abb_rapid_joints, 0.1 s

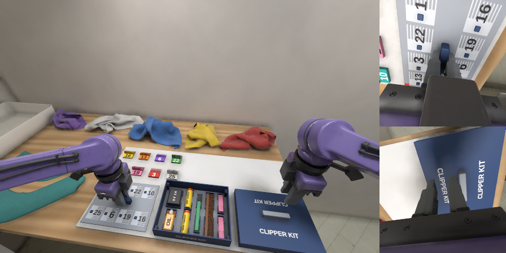R joints 126 80 70 128 -33 -122 12, 380 -300 92, 0 0 -100, -98 20 0, 23. L joints 119 53 64 118 -47 -96 -12, 437 188 28, 0 0 -100, -98 19 0, 13. Torso joints 550. Base. Camera 137 -6 521, 80 -5 -59, -6 -100 0
T_ROB_R: MoveAbsJ [125.8,79.8,70.4,128.0,-33.1,-122.4,11.8], vmax, fine, tool0;
T_ROB_R: g_MoveTo 22.6;
T_ROB_L: MoveAbsJ [118.8,52.7,63.7,118.1,-46.9,-95.7,-12.1], vmax, fine, tool0;
T_ROB_L: g_MoveTo 13.4;
Set_torso [549.9];
Set_base [0.0,0.0,0.0];

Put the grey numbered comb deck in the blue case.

T_ROB_L: MoveAbsJ [119.7,52.7,63.9,118.0,-45.7,-96.5,-11.9], vmax, fine, tool0;
T_ROB_L: g_MoveTo 9.0;
